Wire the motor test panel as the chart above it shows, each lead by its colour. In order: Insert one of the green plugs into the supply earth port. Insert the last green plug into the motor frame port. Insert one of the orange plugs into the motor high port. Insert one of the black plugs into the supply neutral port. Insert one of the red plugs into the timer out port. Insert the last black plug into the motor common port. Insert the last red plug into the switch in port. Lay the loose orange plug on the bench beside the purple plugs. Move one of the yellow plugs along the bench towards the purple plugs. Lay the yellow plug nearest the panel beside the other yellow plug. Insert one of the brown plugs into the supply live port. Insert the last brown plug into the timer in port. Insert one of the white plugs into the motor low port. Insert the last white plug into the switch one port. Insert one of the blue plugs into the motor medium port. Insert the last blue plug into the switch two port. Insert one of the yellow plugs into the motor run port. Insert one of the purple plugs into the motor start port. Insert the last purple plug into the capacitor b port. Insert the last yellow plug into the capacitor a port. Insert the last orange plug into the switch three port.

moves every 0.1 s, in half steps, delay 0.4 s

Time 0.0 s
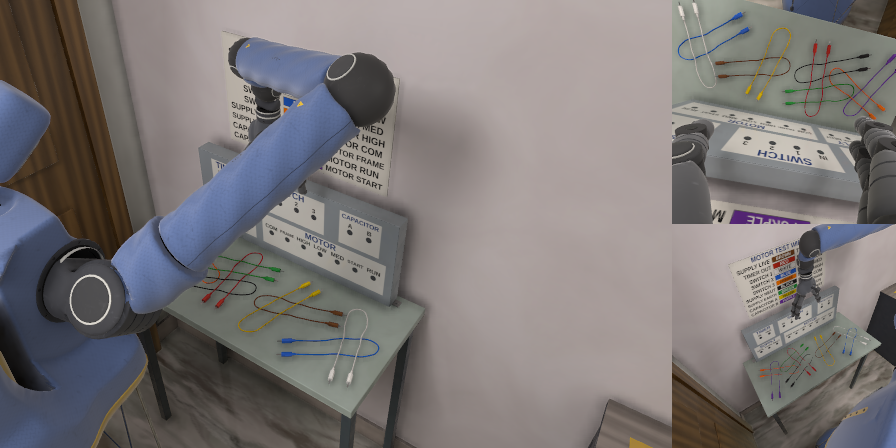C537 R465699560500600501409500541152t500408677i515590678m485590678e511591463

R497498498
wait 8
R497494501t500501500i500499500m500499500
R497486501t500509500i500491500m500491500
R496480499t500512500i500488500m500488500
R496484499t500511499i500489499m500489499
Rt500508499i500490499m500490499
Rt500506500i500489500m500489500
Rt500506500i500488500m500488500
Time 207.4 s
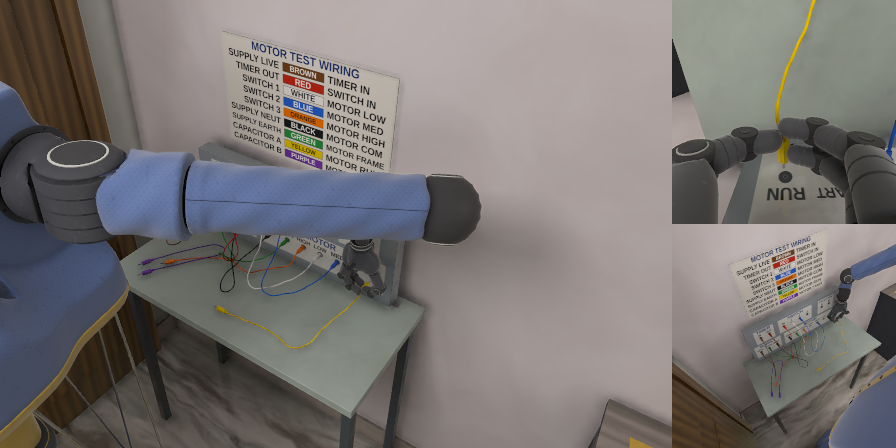C537 R529772531508599510422500562000t500487659i515503660m485514661e546628433

R497498501
R501496503
R504494508501500498500
R507494512
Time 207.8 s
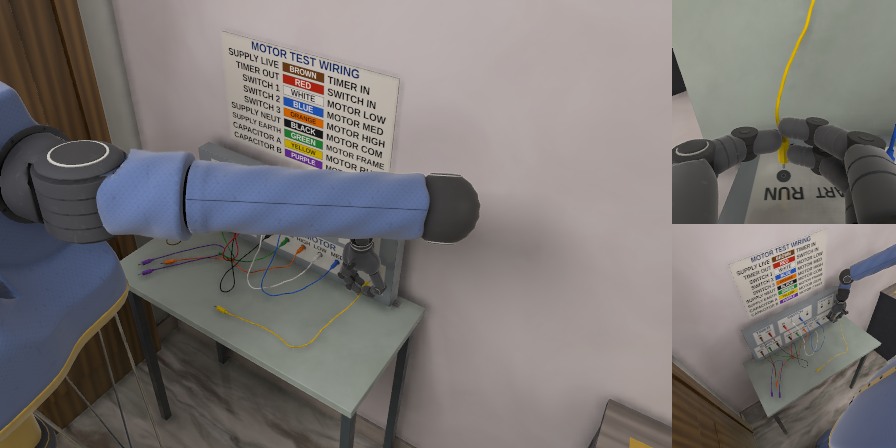C537 R529772531508599511421500562000t500486659i515504660m485514662e546628433

R506498509
R503502507
R502504508
R505502511
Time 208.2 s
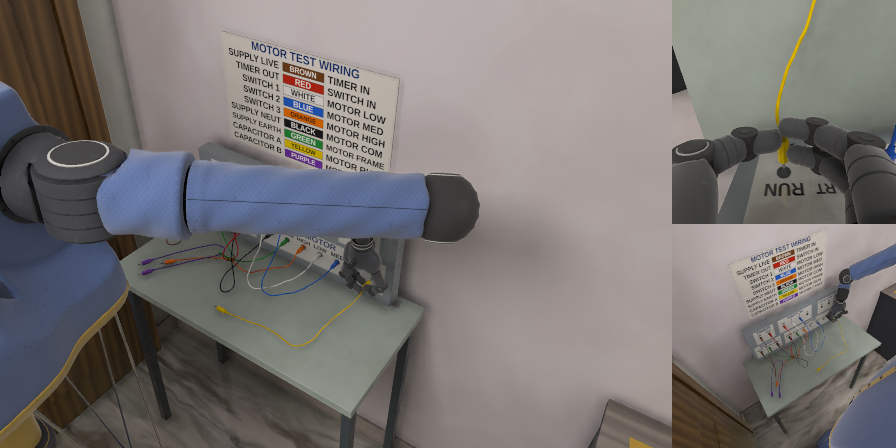C537 R530772533509599511421500562000t500486659i515504660m485514662e546628434

R505498511
R507496512t500517488i500487491m500483490
R509496516t500519487i500485490m500482489
R509496516t500521485i500484489m500480488
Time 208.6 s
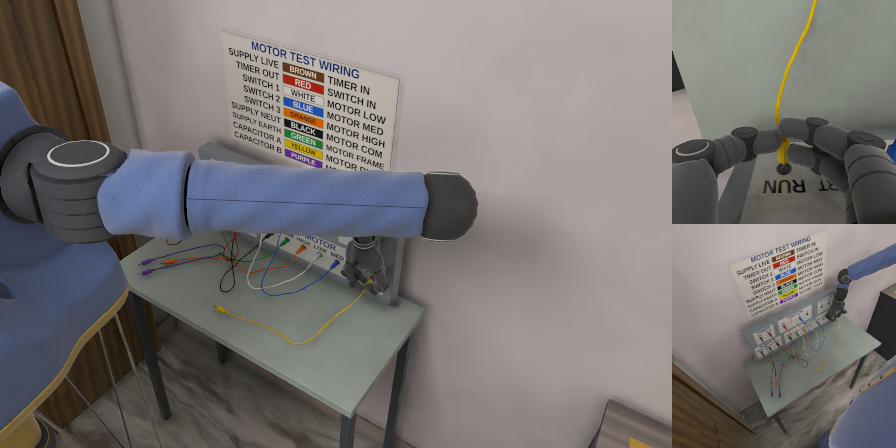C537 R532773535509599511421500562000t500487659i515504660m485514662e546629436

R509494518
R509496516
hold
hold
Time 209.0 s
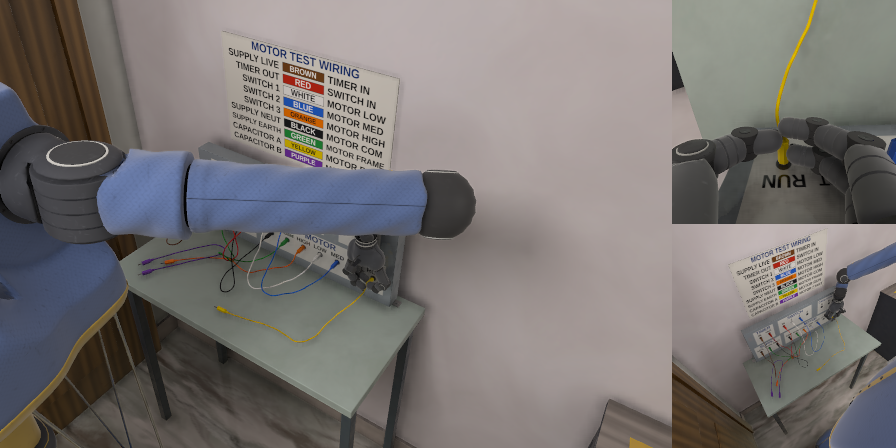C537 R533773537509599511421500562000t500487659i515503660m485514661e546629438

R504496508t500518487i500487491m500482490
R501498503t500509493i500498495m500491494
R500498500t500497498i500511499m500501498
R498498499t500493500i500514500m500505499
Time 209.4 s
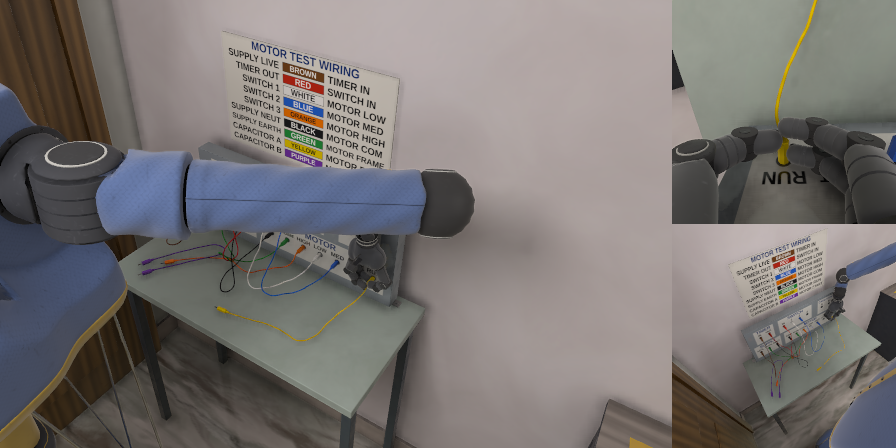C537 R533773537509599511421500562000t500487659i515503660m485514661e546630439

Rt500492501i500514501m500506500
R495492497t500493501i500508501m500505500
R493478495t500498500i500503500m500502500
R490464490500498500500t500498500i500503500m500502500
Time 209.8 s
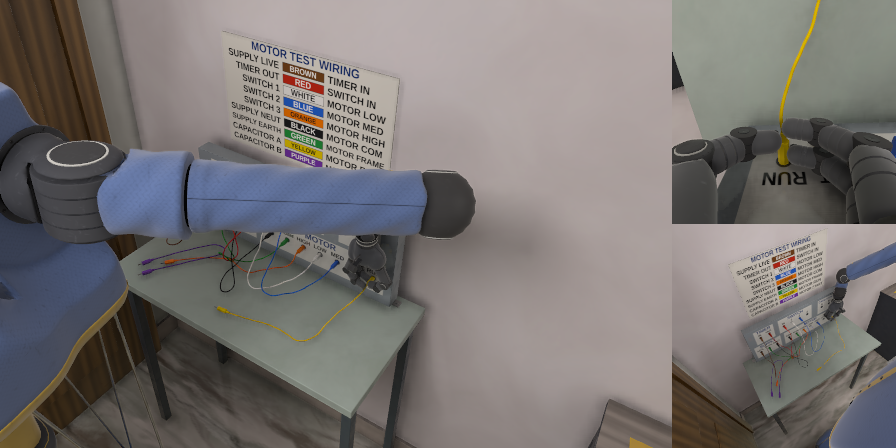C537 R533774537509599511421500562008t500484658i515512659m485515660e546630438

R478460475500490500500i500502500m500502500e503482471
R462462457500482500500e502482458
R442474436500474500500e502492436
R426488420500464500500e501496428
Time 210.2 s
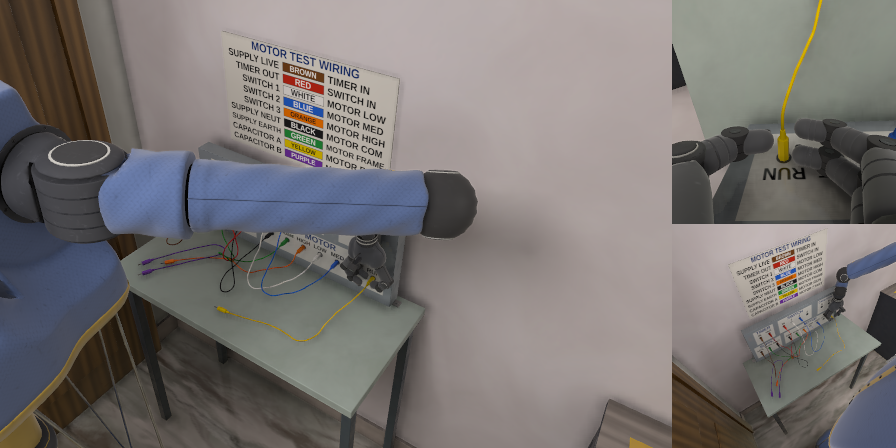C537 R533770536509599511421500561020t500478659i515520660m485520660e546628435

R420496411500460500500e496500427
R419496416500460500500
R413498421499458502500
R406498431499454502500
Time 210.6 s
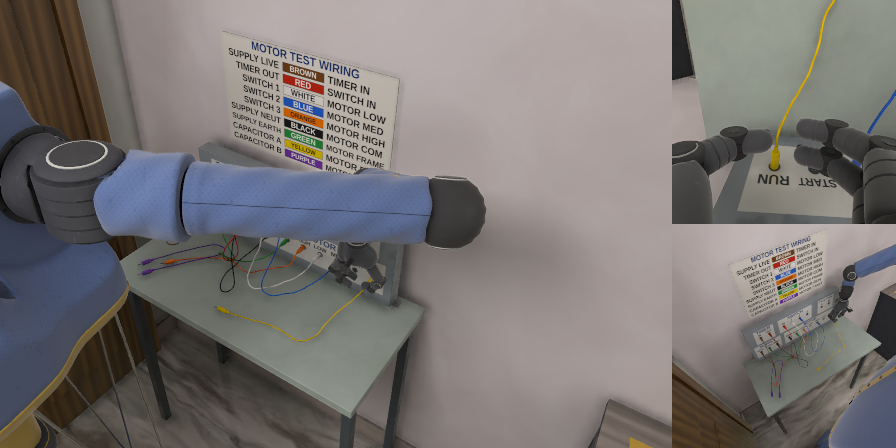C537 R521765523507599513410500544022t500477659i515521660m485522660e547625422

R398498462499448502500e500504493
R389500497498446503500e506504545
R391502532498448503500e506510587
R396506553498452503500e504512612
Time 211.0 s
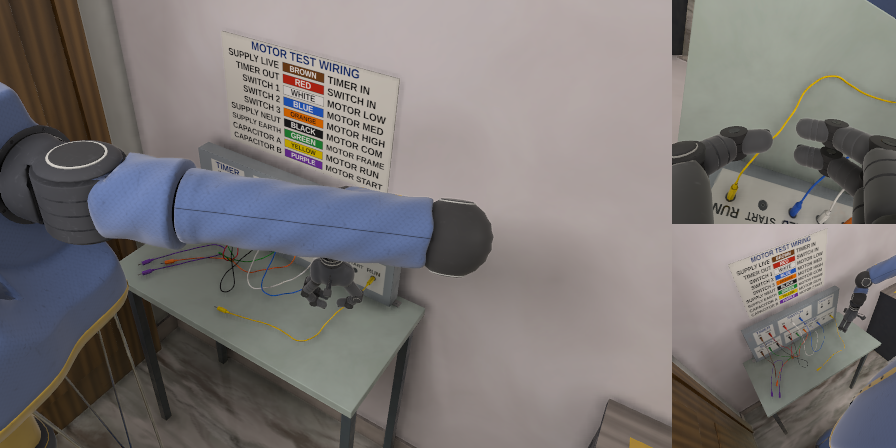C537 R503764505502599515401501513022t500477659i515521660m485522660e546626409

R399504559498454503500e498514620
R399504562498454503500e494510626
R401504560498454503500e485512628
R401502560498454503500e476510631
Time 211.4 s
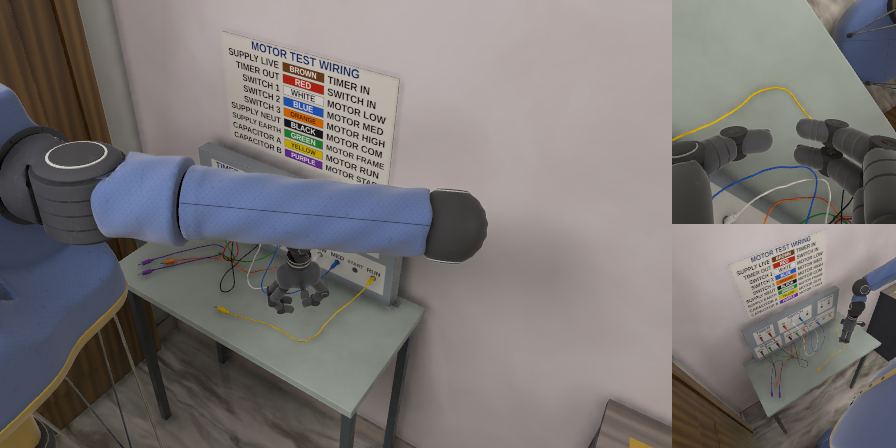C537 R479765510495599513404499473022t500477659i515521660m485522660e546628428

R401502560498452503500e467514630
R401504563499452502500e459512632
R400504565499454502500e452510630
R400502565496454502500e444510629
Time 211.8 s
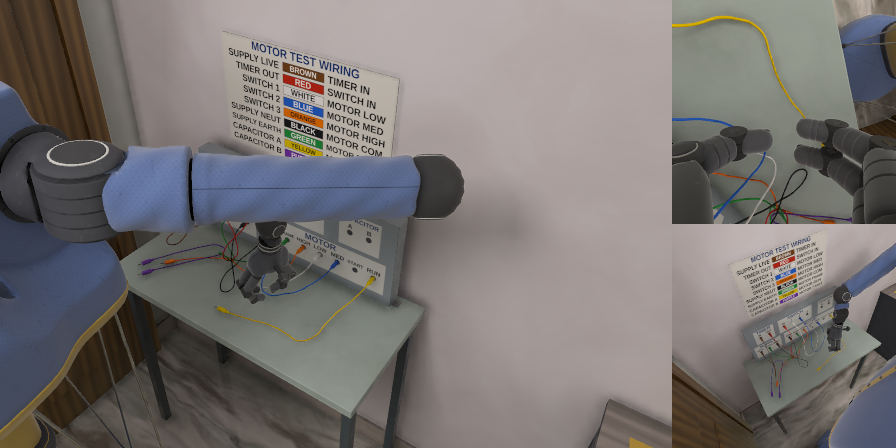C537 R457767523489599508420496441022t500477659i515521660m485522660e542631460

R399504562497454501500e437510624
R401504560497454501500e428510620
R399504562497454501500e420508617
R399504562497454501500e413504613
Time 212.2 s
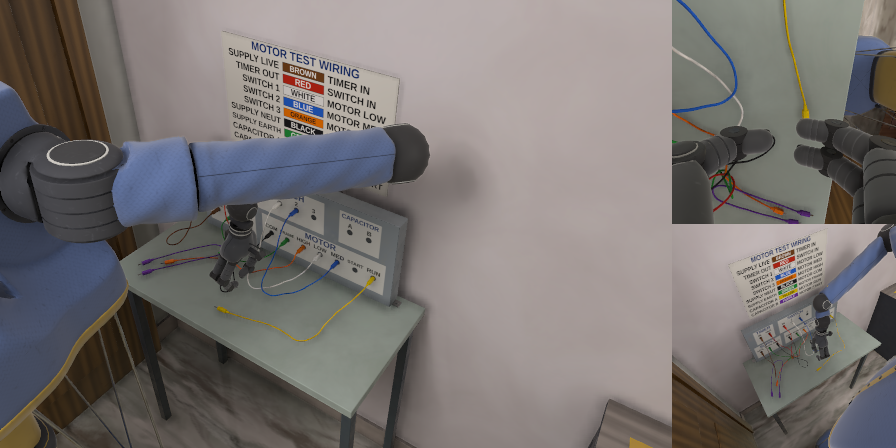C537 R434768537486599501447493416022t500477659i515521660m485522660e530633491

R399504562500454500500e405504607
R399504562500454500500e400502601
R401504560498454499500e393500596
R399504562498454499500e387498590
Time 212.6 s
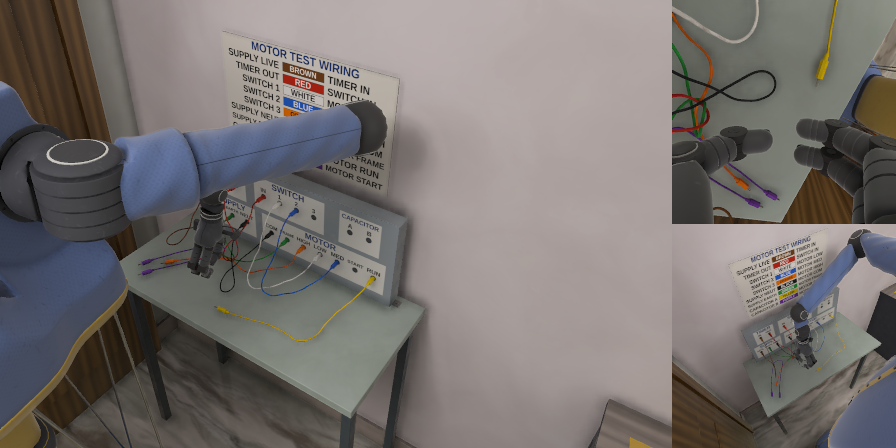C537 R412770551487599493480491402022t500477659i515521660m485522660e510634518

R399504562498456499500e383498582
R401506560498456499500e379500575
R406514557499456497500e377500566
R415522551501460498500e382506555
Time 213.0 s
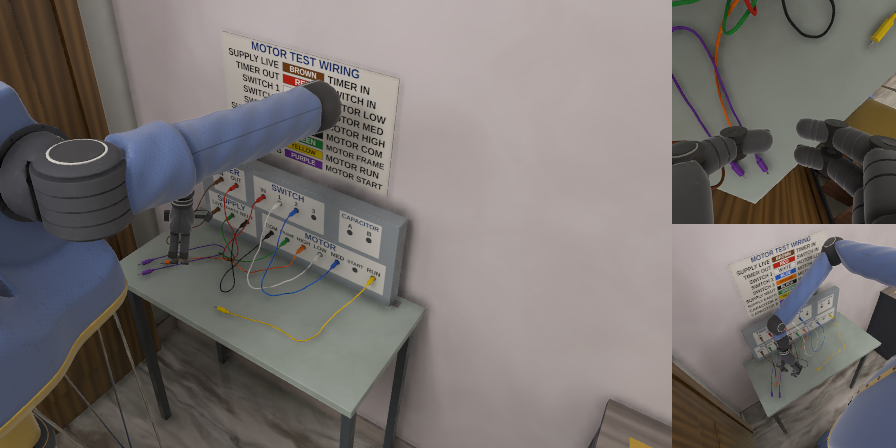C537 R390772565491599488516489402022t500477659i515521660m485522660e485634540

R436540536501472498500
R463556523501484498500
R484554509
R494538501
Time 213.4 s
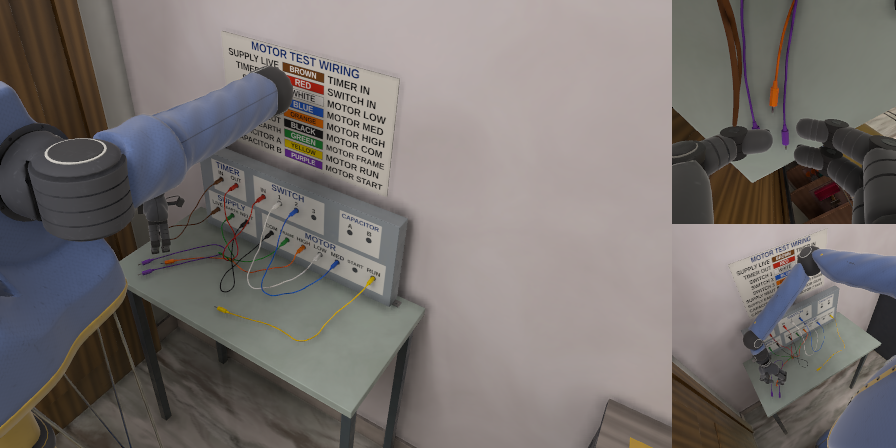C537 R369775577497599484547487413022t500477659i515521660m485522660e457634555

R501518498502500501500
R499504497
hold
hold
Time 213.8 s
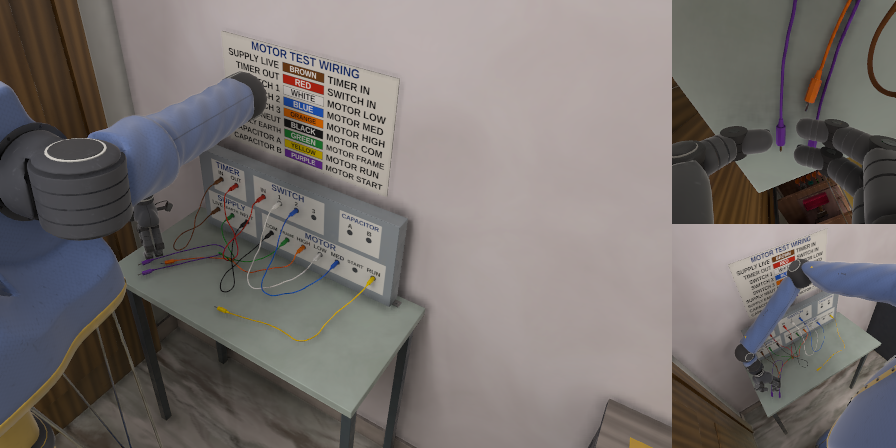C537 R364786581499599483553486416022t500477659i515521660m485522660e447642557

hold
hold
hold
hold
